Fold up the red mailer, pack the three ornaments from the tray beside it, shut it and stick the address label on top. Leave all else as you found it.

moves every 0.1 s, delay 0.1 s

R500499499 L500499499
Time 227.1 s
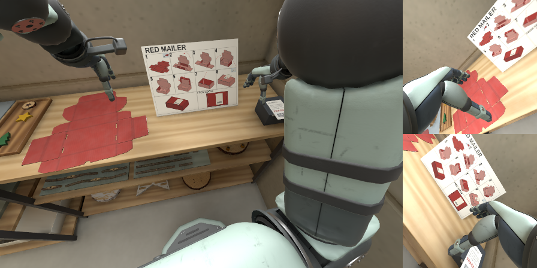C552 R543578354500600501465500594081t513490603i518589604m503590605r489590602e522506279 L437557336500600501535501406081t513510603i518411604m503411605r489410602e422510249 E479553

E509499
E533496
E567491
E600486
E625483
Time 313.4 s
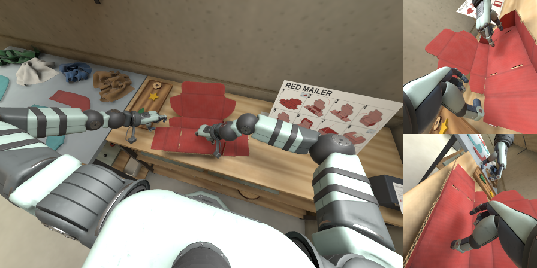C561 R503658328506599510415500552048t513498604i513581604m505537563r492534555e582591284 L448649343521597512418524447029t513489590i513432591m505463563r492466555e382560288 E517562

R501517499e497514496
R500514499
R501513499 L500499499
R501508499
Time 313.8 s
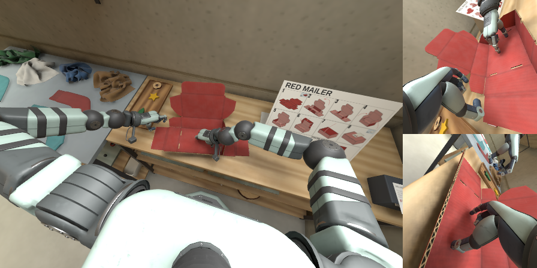C561 R503667328506599510415500552048t513498604i513581604m505537563r492534555e581596283 L448649343520597512418524447029t513489590i513432591m505463563r492466555e382560288 E517562

hold
Rt501502500
hold
R503508499t501503500
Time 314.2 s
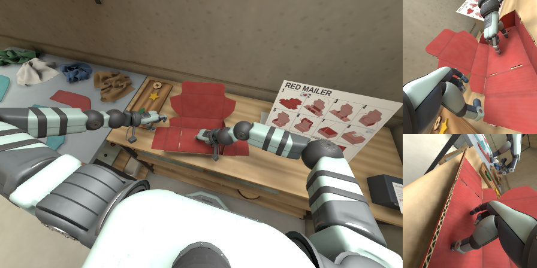C560 R502667329507599511415500552050t512496604i513581604m505537563r492534555e581597284 L448649344520597513418524448029t513489590i513432591m505463563r492466555e382561289 E518562

R503509499i499499500
R503510499
Rt501504500
R503510499
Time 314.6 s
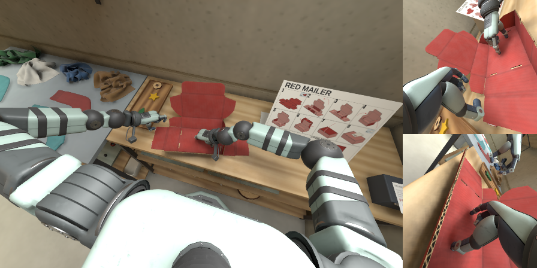C560 R502667329507599511415500552050t512496603i513581604m505537563r492534555e580597285 L448649344520597513418524448029t513489590i513432591m505463563r492466555e382561289 E517562

Rt502505500i500499501
hold
L501501501500500501500
Rt502505500 L499506509499498503500e501507504
L496511517497496504500e504511510
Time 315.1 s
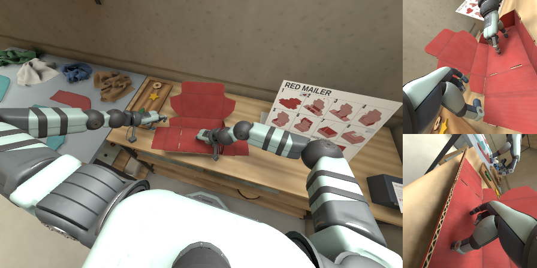C560 R502667329506599511415500552050t512497603i513581605m505537563r492534555e580597285 L448650344519597513418523447029t513489590i513432591m505463563r492466555e382561289 E517562

Rt503506500 L494515522496495505500e511504521
L495519526495494506500e522494535
L497522529495493507500e529493541
Ri499498500 L503524525496495506500e528502536
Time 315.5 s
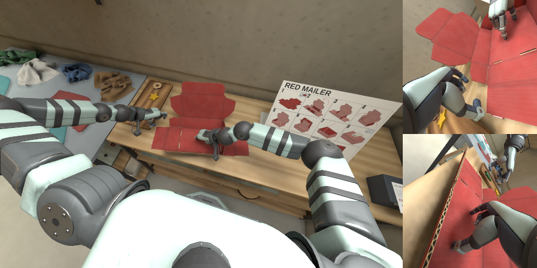C560 R502667329506599511415500552050t512497603i513581605m505537563r492534555e580597285 L445657354511599508421513440029t513489590i513432591m505463563r492466555e387563298 E518562

Rt503507500 L509524517e524508528
L515518507
L519509500500499500500
L518500492501499499500
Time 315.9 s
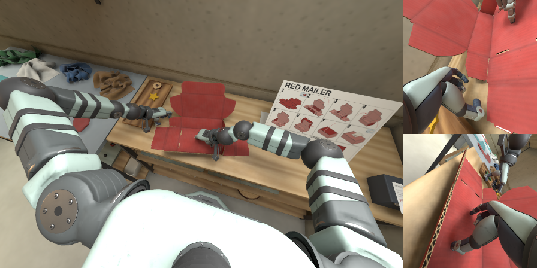C560 R502667329507599511414500552050t512497603i513581604m505537563r492534555e580596284 L449665360506600505423508437029t513489590i513432591m505463563r492466555e397564310 E518562

Rt502508500i499497500 L513494484503500497500
L509491476506500493500
Rt501508501 L507491472509498489500
L513493470510496488500
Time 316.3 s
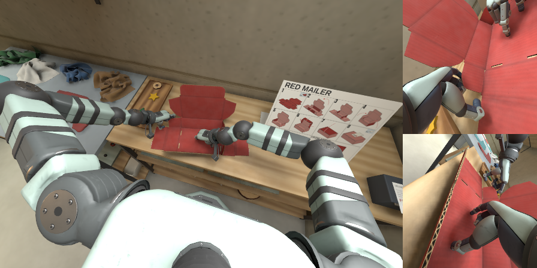C560 R502667329507599510415501552050t512497603i512581604m505537563r492534555e580596284 L455663353513598512425518437029t513489590i513432591m506463562r492466555e395565308 E517562

Rt500509501i500497501 L519495473509494490500
Ri501497501 L526495480507492493500
L535494486504491496500
Rt500511500i503498501 L535499494501489500500i500499500
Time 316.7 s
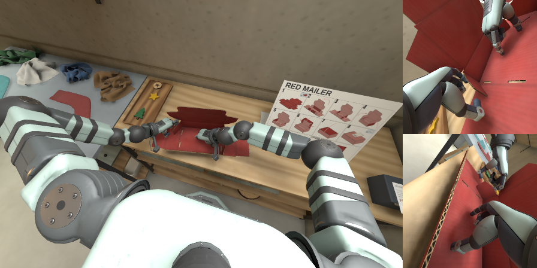C560 R503667329507599511415500553050t512496604i511580604m505537563r492534555e581596284 L463661343524594525435534432029t513489590i513433591m505463563r492466555e391572303 E518562

L534502502500488500500
Rt500511500 L529505508500488500500
Ri503497501 L524507512499489500500
L516505511500493501500
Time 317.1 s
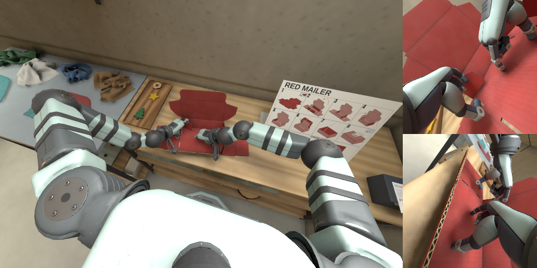C560 R502667329507599510415501553049t512498604i511581604m505537563r492534555e580596285 L476661345519594529448534422029t513489590i513432591m505463563r492466555e402577314 E517562

Ri503496501
L494498496500503500500
L482495489500508500500
Ri503495501 L473494488500511500500
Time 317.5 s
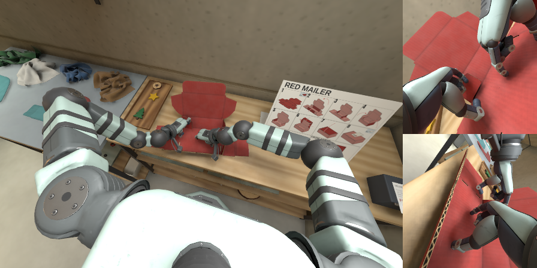C560 R502667329507599510415501553049t512498604i512582604m505537563r492534555e579596284 L476662345519594529448534422029t513489590i513432591m505463563r492466555e406578317 E517562

L466494490500513500500e463487468
L463492488500513499500e457489455
L463488483501510499500e453497439
L468486481502507499500
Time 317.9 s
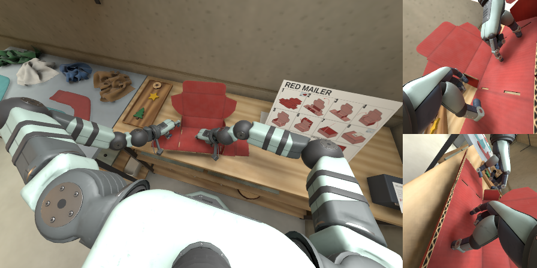C560 R502667329507599511415501553048t512498604i513581604m505537563r492534555e580596284 L463658340524594525435535432029t513489590i513432591m505463563r492466555e390573303 E517562

Ri502495501 L477487481501506498500
L487491487
hold
Rt501510500
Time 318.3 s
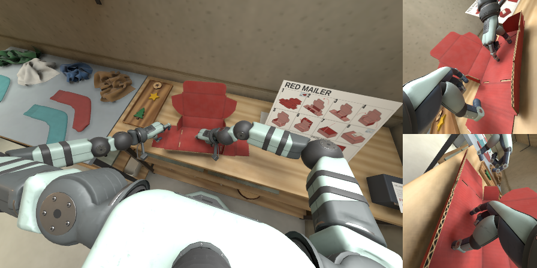C560 R503667330507599511415500553048t511498604i513581604m505537563r492534555e580597285 L455654334528593525432537437029t513489590i513432591m505463563r492466555e376580273 E518562

L500501502500500500500
Rt501511500 L500501501
Ri502495501
L500500500
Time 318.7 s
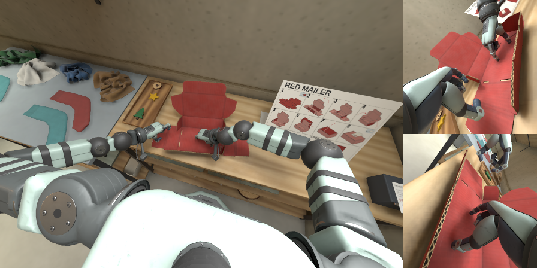C560 R502667330507599511415500553048t512498604i513581604m505537563r492534555e580596285 L454654334528593525432537437029t513489590i513432591m505463563r492466555e376581272 E517562

Lt500501500
L495498497499505504500t501504503i500496503
L488494493499511508500t500508507i500493507
L482492490498514510500t499510510i500490510
L480492490498515511500t500509510i500492510
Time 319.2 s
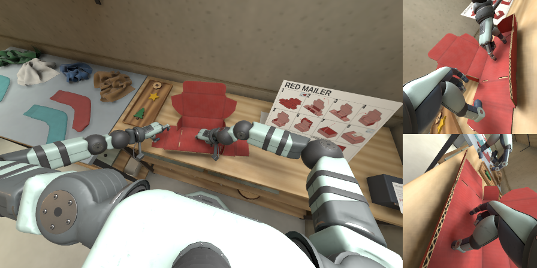C560 R502667330507599511415500553048t512498604i513581604m505537563r492534555e580596285 L452653333524594523425533442035t514493593i513428595m505463563r492466555e375581268 E517562

L480493490498515512500t500505506
L480495490498515512500t500502503
L477507488501515510500t499501501
Ri501495501 L474522486504516507500
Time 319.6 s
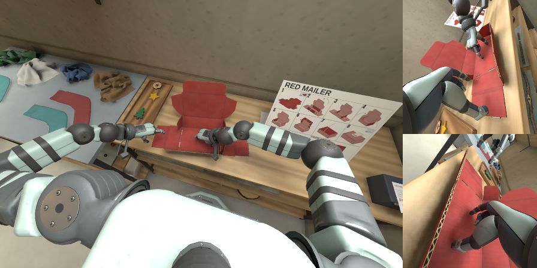C560 R502667330507599511415500553048t512498604i513581604m505537563r492534555e580596285 L443650328513598516410518460047t513501603i513419605m505463563r492466555e374579263 E517562

L480528479507515504500
L490525472508513502500
Rt501511500 L504518471507510502500
L517510477505508501500
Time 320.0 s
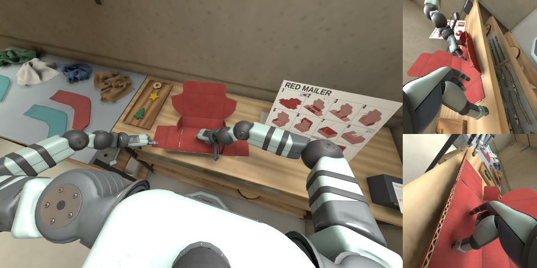C560 R502667330507599511415500553047t512498604i513580605m505537563r492534555e580596285 L435660319510597523403514481048t512502604i513420605m505463563r492466555e374579258 E518562

L524503491502506501500
L526498506499505500500
L521494520497506500500
L514491529495507500500
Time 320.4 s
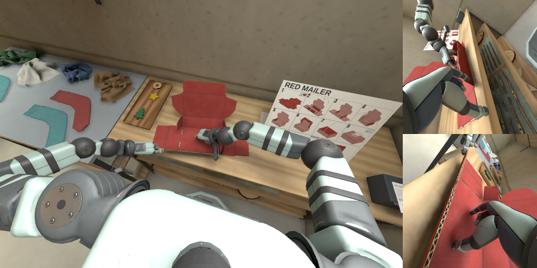C560 R502667330507599511415500553047t511499604i512581605m505537563r492534555e580597285 L443662315511596526401514492048t512502604i513420605m505463563r492466555e374579262 E517562

L515490531492507500500
L521490529491508500500i499498499
L527493521490508500500
L532496512490507500500i499497499
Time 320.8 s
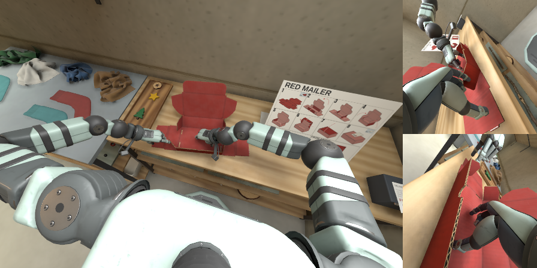C560 R502667330507599511415500553047t511499604i512580605m505537563r492534555e580596285 L450658326513598515401513501047t512502604i513421605m505463563r492466555e379574283 E518562

L532499501491506500500
L530502492493504500500
L525504485495502500500i499497499
L519505482
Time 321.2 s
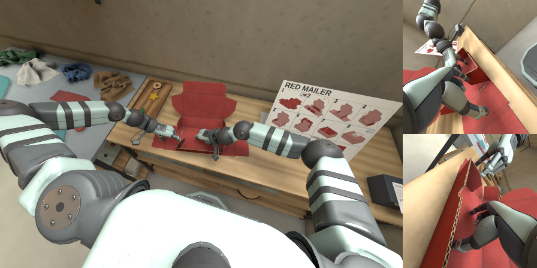C560 R502667329507599511415500553047t512499604i513580605m505537563r492534555e580596284 L463657327514599501401514508048t512502604i512420604m505463563r492466555e388570300 E517562

Ri502496500 L511504486i500498500
hold
L495499506
L486495517i501500500
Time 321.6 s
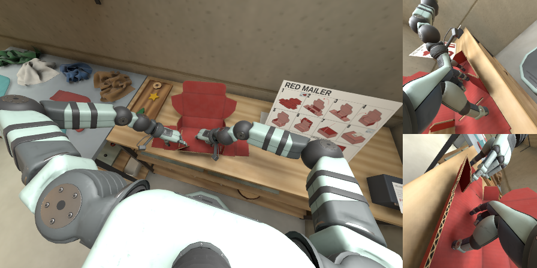C560 R502667329507599511415500553047t511499604i513580604m505537563r492534555e580596285 L468659322514599499401514508049t512502604i512418604m505463563r492466555e390570303 E517562

Ri501496501 L475494522i501501500
L466494520500499500500
L464494518500496500500i500501500
L467494517500494500500
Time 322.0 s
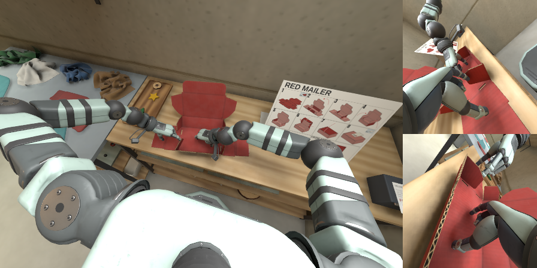C560 R502667329507599511415501553047t512499604i513580604m505537563r492534555e580596284 L459657330514599499401514508049t512502604i513418604m505463563r492466555e387569299 E517562

L478496512500495501500
Ri501496501 L491498506
hold
L501500500500500500500
